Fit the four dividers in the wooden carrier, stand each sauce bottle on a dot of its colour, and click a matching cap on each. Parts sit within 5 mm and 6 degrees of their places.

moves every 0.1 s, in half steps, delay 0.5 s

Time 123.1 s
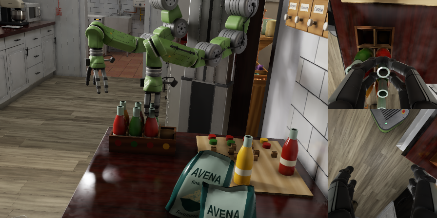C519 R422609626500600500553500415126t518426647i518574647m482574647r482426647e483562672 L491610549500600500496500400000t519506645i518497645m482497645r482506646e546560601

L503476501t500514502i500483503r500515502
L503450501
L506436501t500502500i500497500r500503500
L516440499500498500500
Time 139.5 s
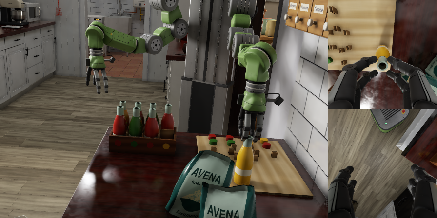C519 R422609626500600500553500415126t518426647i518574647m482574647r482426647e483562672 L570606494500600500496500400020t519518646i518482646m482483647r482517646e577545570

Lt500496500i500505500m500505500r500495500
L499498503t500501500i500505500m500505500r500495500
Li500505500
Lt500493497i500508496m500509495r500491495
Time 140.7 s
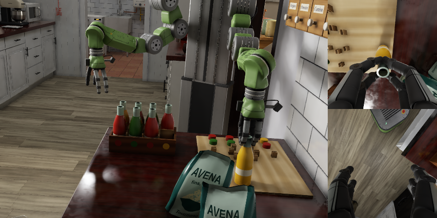C519 R422609626500600500553500415126t518426647i518574647m482574647r482426647e483563672 L570610494500600500496500400000t519505645i518495645m482495646r482505646e577547571

hold
L499490503
L500486504t499477485i500533476m500536473r500463473
L495478508t499474483i500537472m500540469r500460468
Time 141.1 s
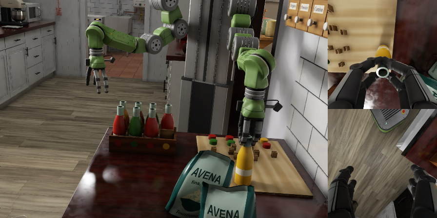C519 R422609626500600500553500415126t518426647i518574647m482574647r482426647e483562672 L570610494500600500496500400000t519505645i518495645m482495646r482505646e577547571

L490470511i500536473m500539470r500461469
L480456517i500536472m500539469r500460468
L470452528t500472480i500540468m500542464r500457464
L458444538
L447442547
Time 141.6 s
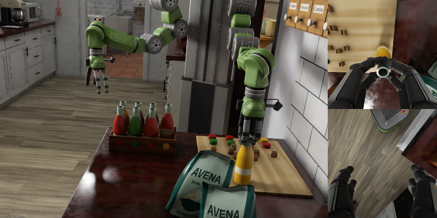C519 R422609626500600500553500415126t518426647i518574647m482574647r482426647e483562672 L570609494500600500496500400000t519505645i518495645m482496646r482505646e577547571

L437442554500500500500
L431450560
L426462563
L422476568
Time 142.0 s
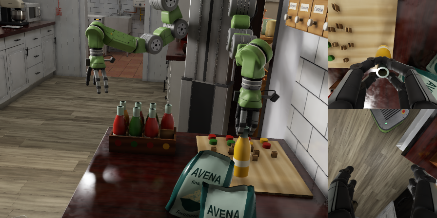C519 R422609626500600500553500415126t518426647i518574647m482574647r482426647e483562672 L566602497500600500496500400000t519504644i518495645m482496646r482505646e576546574

L420488569
L419494570
L417498571
L417498571
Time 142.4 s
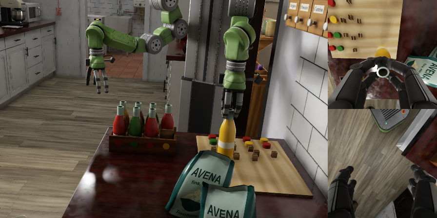C519 R422609626500600500553500415126t518426647i518574647m482574647r482426647e483562672 L554591507500600499496499400000t519504644i518495645m482496646r482505646e571545582

L420498572
L421496571
L427496565
L435498558e475500520
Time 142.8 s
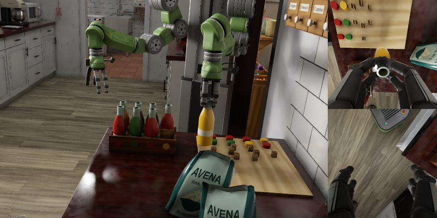C519 R422609626500600500553500415126t518426647i518574647m482574647r482426647e483562672 L537588521500600499496499400000t519504644i518495645m482496646r482505646e565546591

L448498545e481494514
Re499500498 L462496533e487488513
L479496523e492492505
L491496513e494498501
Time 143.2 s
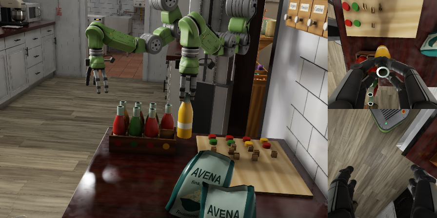C519 R422610626500600500553500415126t518426647i518574647m482574647r482426647e483562672 L519588536500600499496499400000t519504644i518495645m482496646r482505646e559548599

L497496507e497500499
Le499498498
hold
hold
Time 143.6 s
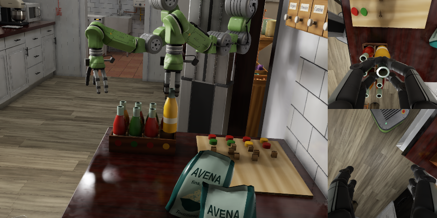C519 R422609626500600500553500415126t518426647i518574647m482574647r482426647e483562672 L507588546500600500496500400000t519504644i518495645m482496646r482505646e555547603

hold
hold
L506498501
hold
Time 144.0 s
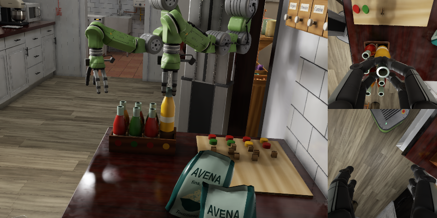C519 R422609626500600500553500415126t518426647i518574647m482574647r482426647e483562672 L506588548500600500496500400000t519504644i518495645m482496646r482505646e555547603

L503498501
hold
hold
L502506503
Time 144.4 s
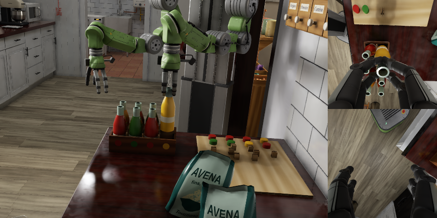C519 R422610626500600500553500415126t518426647i518574647m482574647r482426647e483562672 L506588547500600500496500400000t519504644i518495645m482496646r482505646e555547603

L503514505
L505522504
L503526501
L503530501
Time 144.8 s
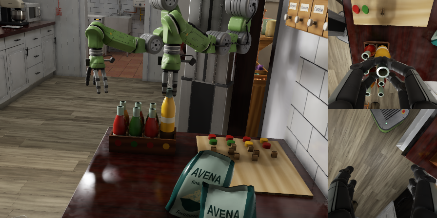C519 R422610626500600500553500415126t518426647i518574647m482574647r482426647e483562672 L506589547500600500496500400000t519504644i518495645m482496646r482505646e555548603

L501534502
L504544502
L506560501
L507578500
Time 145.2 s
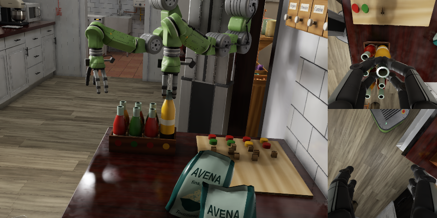C519 R422610626500600500553500415126t518426647i518574647m482574647r482426647e483562672 L506592548500600500496500400000t519504644i518495645m482496646r482505646e555550604

L510592494i500540470
L512598485i500540472
R496506479 L498508478502500499500t499475483r500459466
Li500541475r500460467
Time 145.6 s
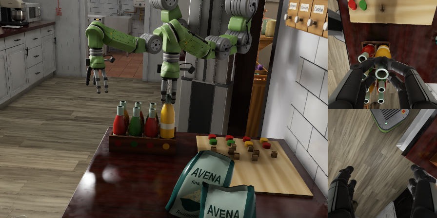C519 R422609627500600500553500415126t518426647i518574647m482574647r482426647e483562672 L505596548499600499496499400000t519504644i518495644m482496645r482505646e555553604

Lt499474482i500541470r500459466
Li500540469
Lt499473481
L506486520i500540469
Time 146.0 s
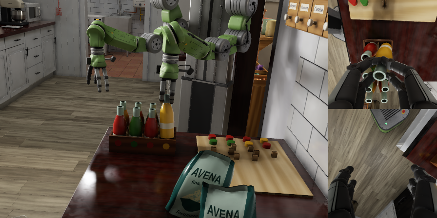C519 R423609630500600499553499415126t518426647i518574647m482574647r482426647e482562672 L504598551497600498496498400000t520501642i518492641m482494646r482503644e555556604

R503498508 L506494510500500500500
L506500501502500499500
L508502497
L510500501501500497500
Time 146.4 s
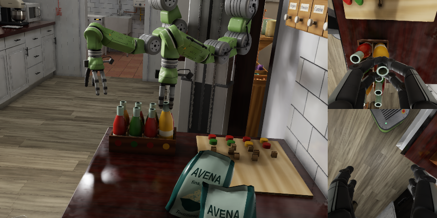C519 R422610624500600501553501415126t518426647i518574647m482574647r482426647e482563672 L504601545498600500496499400000t519503644i518494644m482495646r482504645e555556604

L511496507501500497500
L510494512
hold
hold
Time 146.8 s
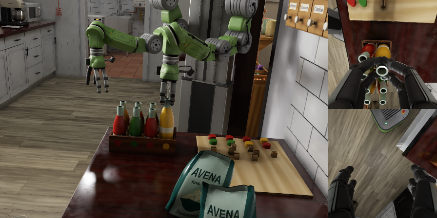C519 R422609627500600499553500415126t518426647i518574647m482574647r482426647e483563672 L505599549498600499496498400000t519503644i518494644m482495646r482504645e556556605

hold
hold
hold
L502500496501500497500
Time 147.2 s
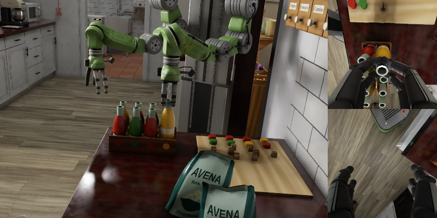C519 R422610626500600500553500415126t518426647i518574647m482574647r482426647e483563672 L506599549499600499496499400000t519503644i518494644m482495646r482504645e557556606

L504502491
L504506491
L503512493
L502520496
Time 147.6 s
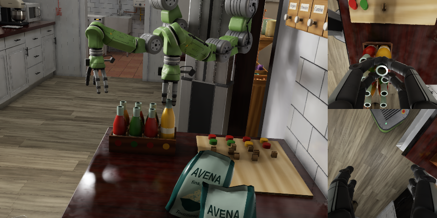C519 R422610626500600500553500415126t518426647i518574647m482574647r482426647e483563672 L506599550499600499496499400000t519503644i518494644m482495646r482504645e557556606

L502526499
L503526501
L502524503
L502522503
